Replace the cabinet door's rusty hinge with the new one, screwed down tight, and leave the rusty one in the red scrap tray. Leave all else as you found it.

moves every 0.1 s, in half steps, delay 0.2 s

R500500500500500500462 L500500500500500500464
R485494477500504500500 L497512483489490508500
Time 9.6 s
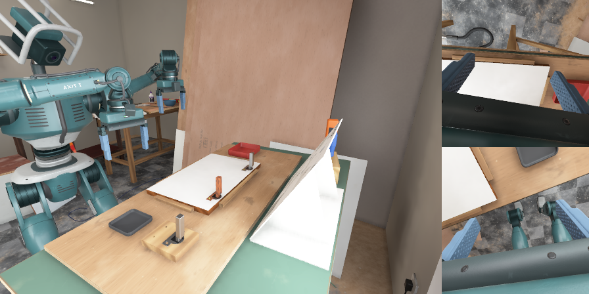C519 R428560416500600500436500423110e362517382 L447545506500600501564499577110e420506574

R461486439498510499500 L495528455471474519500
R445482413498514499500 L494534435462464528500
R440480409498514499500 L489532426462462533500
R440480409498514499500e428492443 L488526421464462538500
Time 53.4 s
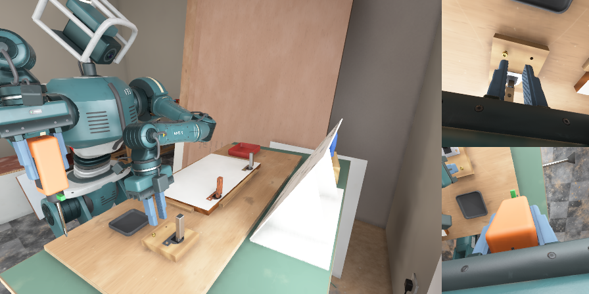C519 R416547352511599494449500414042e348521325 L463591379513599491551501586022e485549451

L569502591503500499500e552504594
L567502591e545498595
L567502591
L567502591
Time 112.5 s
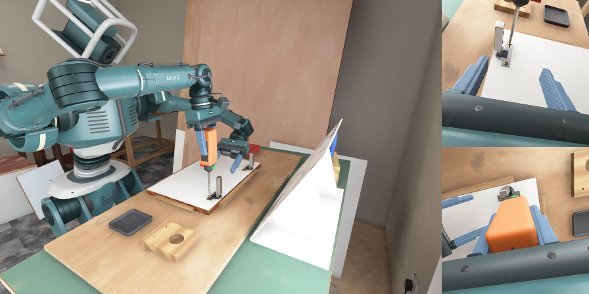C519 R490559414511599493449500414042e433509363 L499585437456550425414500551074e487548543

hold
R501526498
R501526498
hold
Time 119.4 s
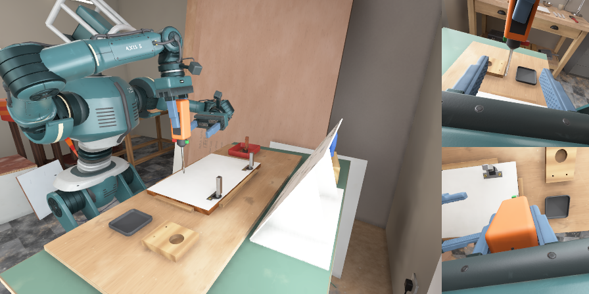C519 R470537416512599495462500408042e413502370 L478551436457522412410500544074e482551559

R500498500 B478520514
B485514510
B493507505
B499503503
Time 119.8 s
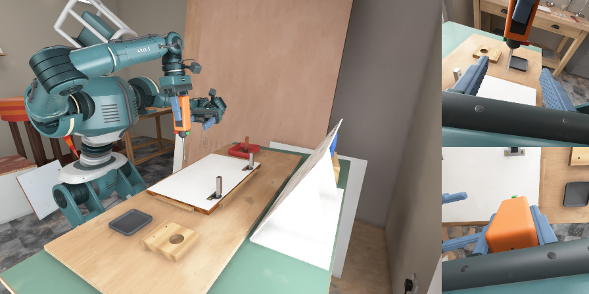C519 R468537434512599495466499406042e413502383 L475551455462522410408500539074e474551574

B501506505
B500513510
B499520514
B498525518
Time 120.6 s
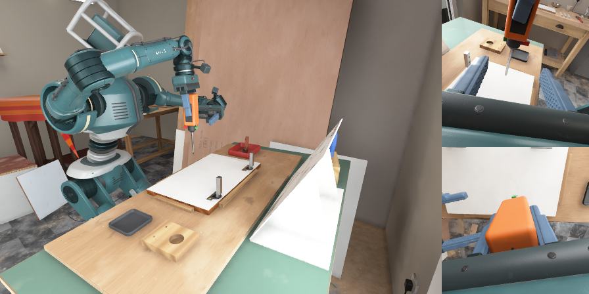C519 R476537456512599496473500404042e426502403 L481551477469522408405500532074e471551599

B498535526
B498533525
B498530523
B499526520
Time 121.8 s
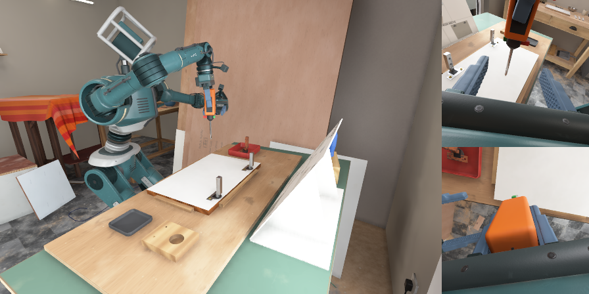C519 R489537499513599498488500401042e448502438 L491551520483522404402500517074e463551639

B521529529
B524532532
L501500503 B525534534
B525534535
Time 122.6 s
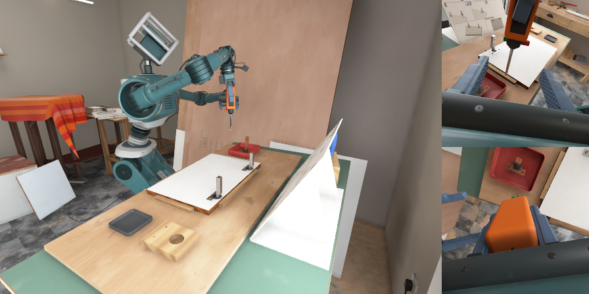C519 R516537542513599500506499400042e487502476 L514551564501522402400500499074e465551675

B510513514
B505506507
B506502506
B517503513
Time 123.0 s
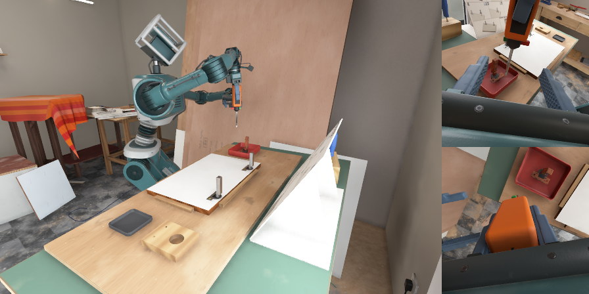C519 R522537556513599501512499401042e495502485 L518551577506522403400500494074e464551684

B533507524
L507504504499500502500 B546511533
B553513539
B554514541
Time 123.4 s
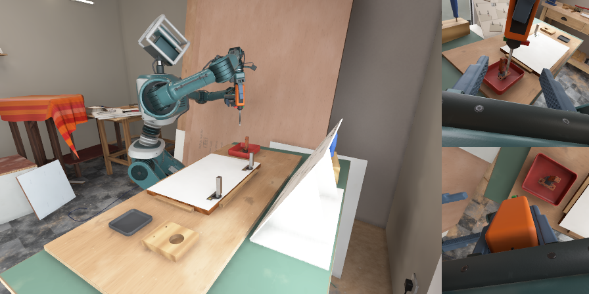C519 R531537564513599502517500401042e513502495 L527551585511522403401500489074e468551691

B550513538
B541510531
B528506522
B513503511
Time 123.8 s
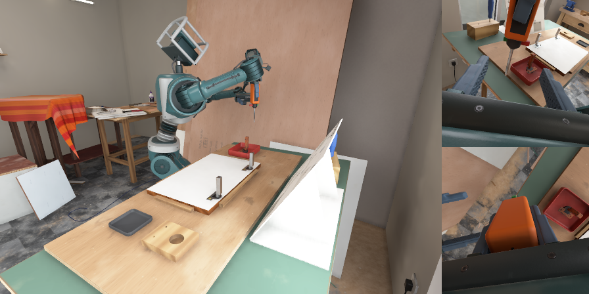C519 R553538586512599503528499404042e541502514 L547551607522522405403500477074e475551704

hold
R502500496 L501500498 B497499497
B493499493
B492499493
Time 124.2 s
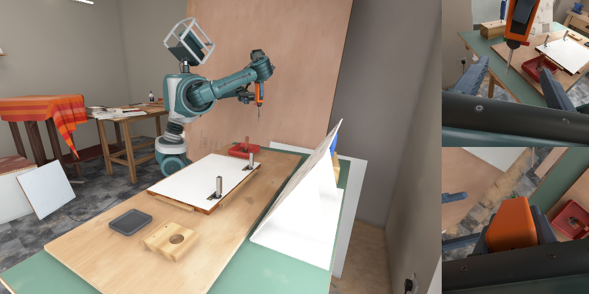C519 R557537591512599503531499405042e544502517 L550551611525522406403500475074e476551706

hold
hold
hold
hold
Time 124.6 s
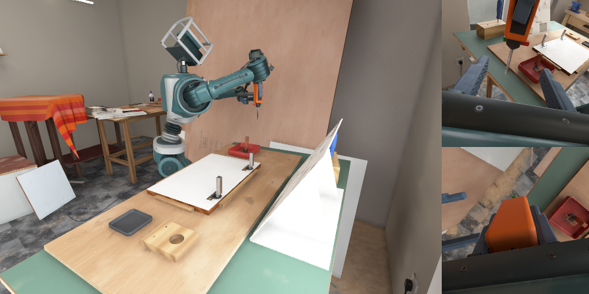C519 R554537588513599504529500404042e541502514 L547551609523522405403500476074e475551704

hold
hold
hold
hold
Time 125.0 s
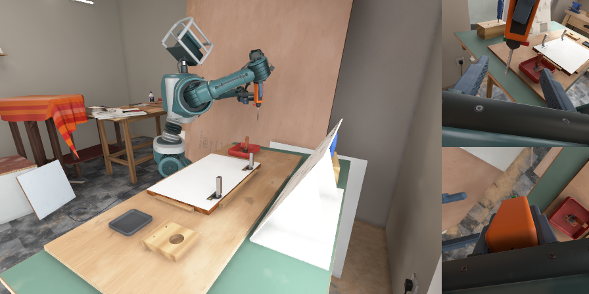C519 R555538588513599503529500404042e541502514 L548551609523522405403500476074e475551704

hold
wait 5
R518498458500510500500
R537498416500520500500
R544500397500522500500
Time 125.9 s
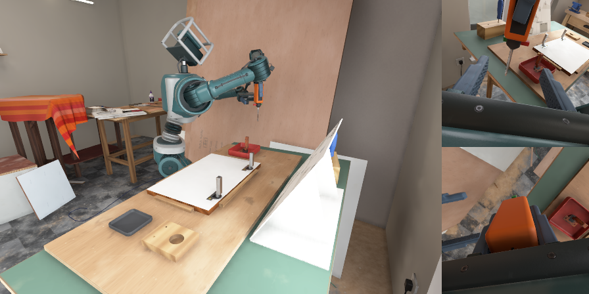C519 R555538588513599503529500404042e541502512 L548551609523522405403500476074e475551704

R542500400500522500500
R541498402500522500500e474510430
R542498400498524499500
R542498400498524499500
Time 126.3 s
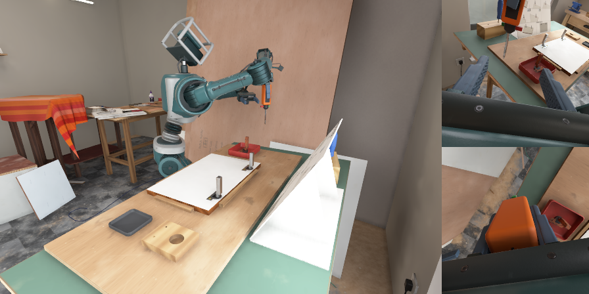C519 R564538569513599502514500401042e539506499 L548551609523522405403500476074e475551704

R542498400500522500500
R542498400500522500500
R542498400500524500500e474510458
R541500402498522499500e474506463
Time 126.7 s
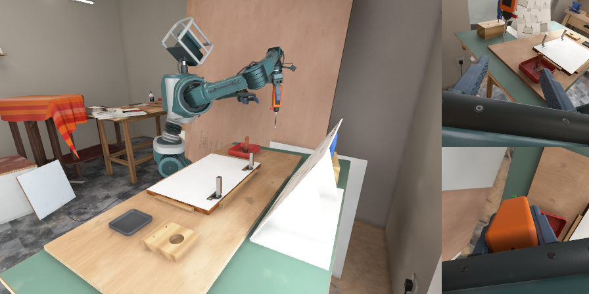C519 R574538544513599500495500400042e531510482 L548551609523522405403500476074e475551704

R541498402498522499500
R541498402500522500500
R543500403500522500500
R548502406498520499500
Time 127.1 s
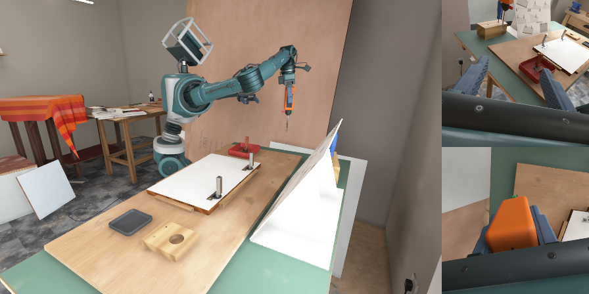C519 R584538523512599497478500403042e526512475 L548551609523522405403500476074e475551704

R556506412498518499500
R566510419498514499500e513496515
R574514429498508499500e523490531
R578518440
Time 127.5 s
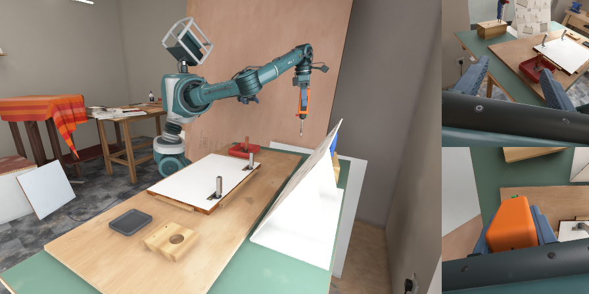C519 R595540502512599496464500407042e527513475 L548551609523522405403500476074e475551704

R580520450
R565530463498500499500
R544540477
R526530488
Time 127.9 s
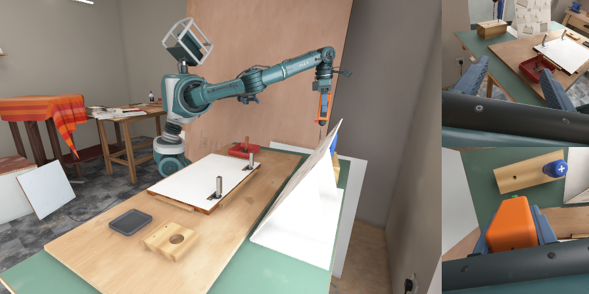C519 R612544489511599495461500408042e535513487 L548551609523522405403500476074e475551704

R510512498
hold
hold
hold
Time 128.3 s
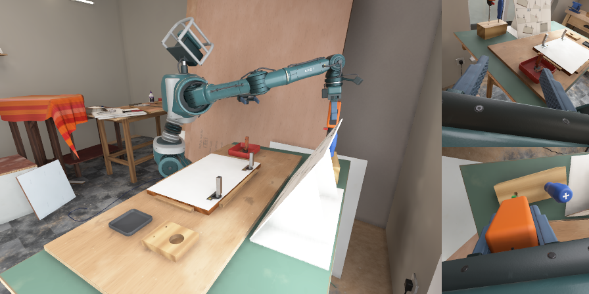C519 R616550487512599495461500408042e537514490 L548551609523522405403500476074e475551704

hold
R504508502
R505522503503500499500
R504542502
R500556500
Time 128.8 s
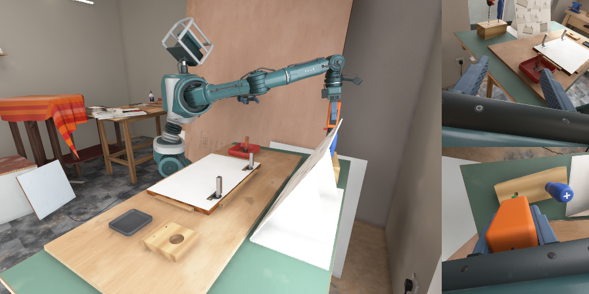C519 R617551487512599495461500408042e538516490 L548551609523522405403500476074e475551704

R499564502500500500500
R500560500
R499542502
R499524502
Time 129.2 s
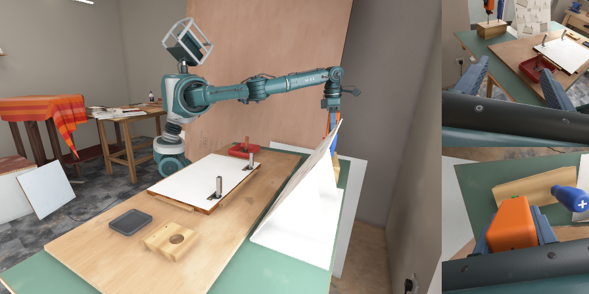C519 R617564487512599495461500408042e537522486 L548551609523522405403500476074e475551704

R499508502
hold
hold
R500502500500500500526
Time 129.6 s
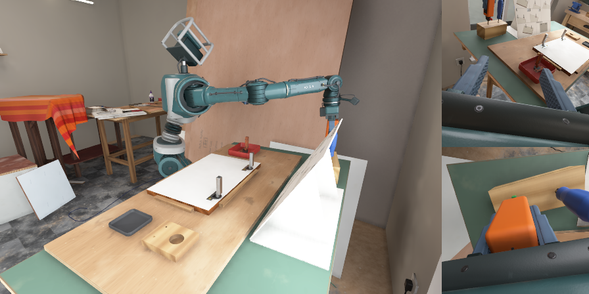C519 R617569487512599495461500408042e536524486 L548551609523522405403500476074e475551704

hold
hold
hold
hold
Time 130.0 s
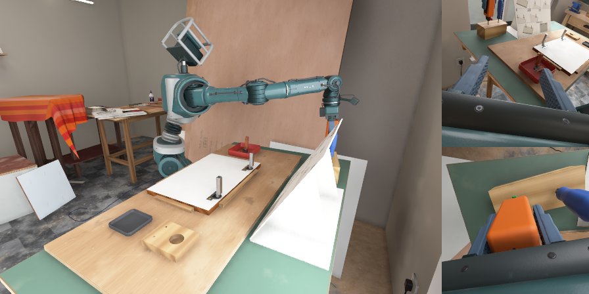C519 R617569487512599495461500408059e536524486 L548551609523522405403500476074e475551704

hold
R497480501
R494444504e499470502
R488416505e495458502
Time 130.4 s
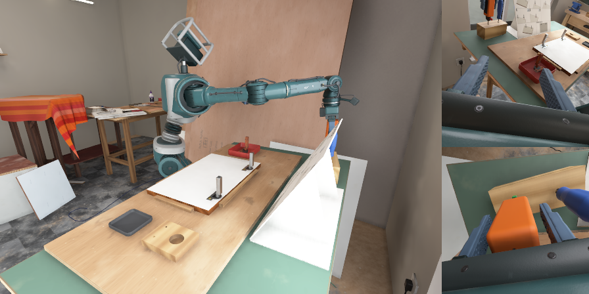C519 R617568487512599495461500408068e536523485 L548551609523522405403500476074e475551704

R482410509e491458500
R468426520
R448446533
R434460539
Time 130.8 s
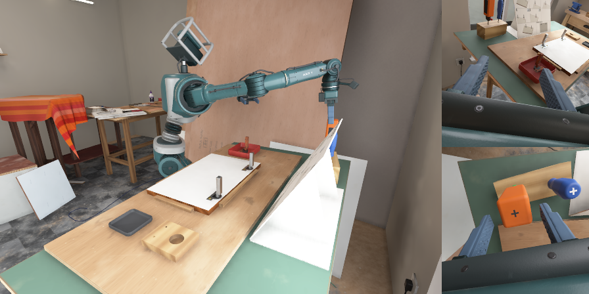C519 R612550490512599495461500408068e534515484 L548551609523522405403500476074e475551704

R428468543
R445478535
R473492518
R493500505
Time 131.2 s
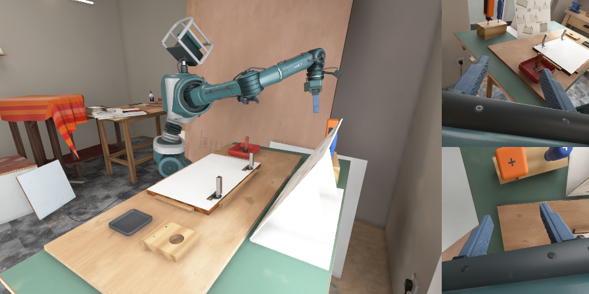C519 R599543498513599495461500408068e527514475 L548551609523522405403500476074e475551704

hold
R500500500
hold
hold
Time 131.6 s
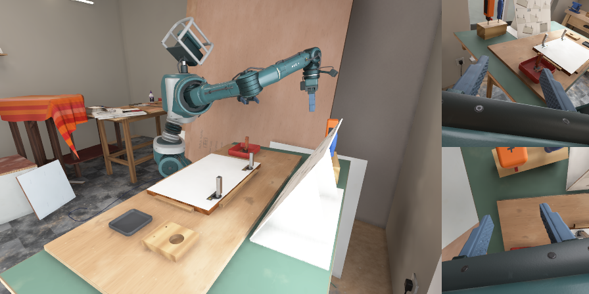C519 R598543499512599495461500408068e526514475 L548551609523522405403500476074e475551704

hold
hold
hold
hold
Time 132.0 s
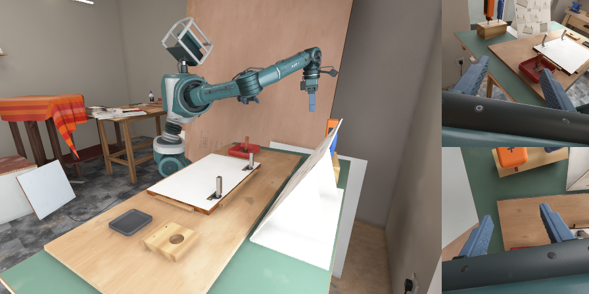C519 R598543499512599495461500408068e527514475 L548551609523522405403500476074e475551704

hold
hold
hold
hold
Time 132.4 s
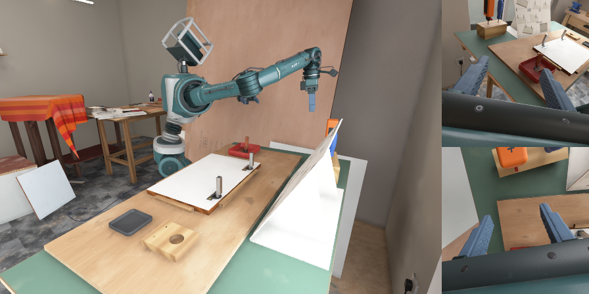C519 R598543499512599495461500408068e527514475 L548551609523522405403500476074e475551704

done
